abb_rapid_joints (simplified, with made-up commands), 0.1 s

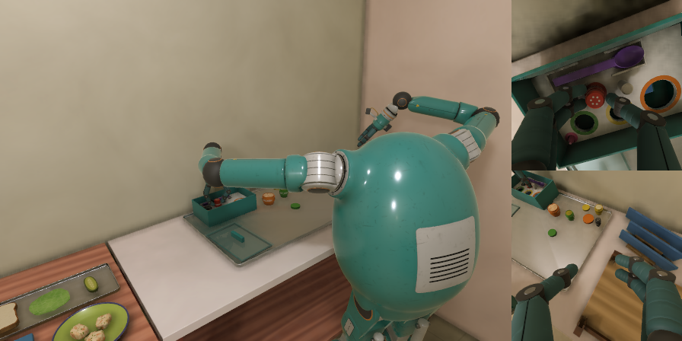R joints 68 82 -41 117 -82 62 -86, 476 -192 256, 41 49 -77, 76 -65 0, 53, tips 0 -36 145, 12 34 147, -12 35 147. L joints 64 71 -55 70 -94 81 -81, 541 463 65, 11 -1 -99, -6 -100 0, 26, tips 0 22 145, 12 -22 146, -12 -21 146. Torso joints 485. Base. Camera -783 638 689, 90 -24 -35, -28 -96 -6
T_ROB_R: MoveAbsJ [68.2,81.8,-40.8,117.2,-81.9,62.4,-85.9], v10, fine, tool0;
T_ROB_R: g_MoveTo 53.3;
T_ROB_R: Set_thumb [0.0,-35.9,145.1];
T_ROB_R: Set_index [11.5,34.3,146.8];
T_ROB_R: Set_middle [-11.5,34.6,146.6];
T_ROB_L: MoveAbsJ [64.3,71.2,-54.7,70.2,-94.5,80.7,-81.0], v10, fine, tool0;
T_ROB_L: g_MoveTo 26.3;
T_ROB_L: Set_thumb [0.0,21.5,145.0];
T_ROB_L: Set_index [11.5,-22.5,146.2];
T_ROB_L: Set_middle [-11.5,-21.3,146.3];
Set_torso [484.9];
Set_base [0.0,0.0,0.0];

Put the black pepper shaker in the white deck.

T_ROB_R: g_MoveTo 53.2;
T_ROB_R: Set_thumb [0.0,-35.3,145.0];
T_ROB_R: Set_index [11.5,34.0,146.4];
T_ROB_R: Set_middle [-11.5,34.0,146.5];
T_ROB_L: g_MoveTo 31.1;
T_ROB_L: Set_thumb [0.0,25.0,145.0];
T_ROB_L: Set_index [11.5,-23.1,146.2];
T_ROB_L: Set_middle [-11.5,-23.7,146.2];
